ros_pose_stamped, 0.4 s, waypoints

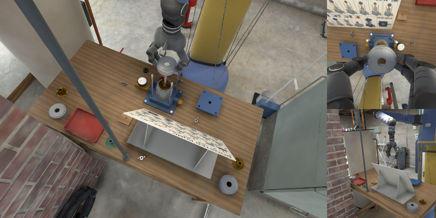R 715 -265 284, 0 0 -100, -18 -98 0, 71, tips 0 -47 176, 15 45 177, -15 46 177. Base. Camera 1193 -204 900, -42 -4 -91, -23 97 6
pose: {position: {x: 0.7151, y: -0.2652, z: 0.2842}, orientation: {x: 0.996, y: -0.092, z: 0.000, w: 0.000}}
gripper: {position: 0.0706}
thumb: {thumb_x: 0.0000, thumb_y: -0.0474, thumb_z: 0.1762}
index: {index_x: 0.0152, index_y: 0.0455, index_z: 0.1774}
middle: {middle_x: -0.0152, middle_y: 0.0459, middle_z: 0.1768}
base: {forward: 0.0000, left: 0.0000, turn_left: 0.000}

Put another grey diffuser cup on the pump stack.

pose: {position: {x: 0.7162, y: -0.2643, z: 0.2030}, orientation: {x: 0.996, y: -0.091, z: 0.002, w: -0.010}}
gripper: {position: 0.0554}
thumb: {thumb_x: 0.0000, thumb_y: -0.0281, thumb_z: 0.1731}
index: {index_x: 0.0152, index_y: 0.0314, index_z: 0.1754}
middle: {middle_x: -0.0152, middle_y: 0.0308, middle_z: 0.1740}
base: {forward: 0.0001, left: 0.0000, turn_left: 0.000}
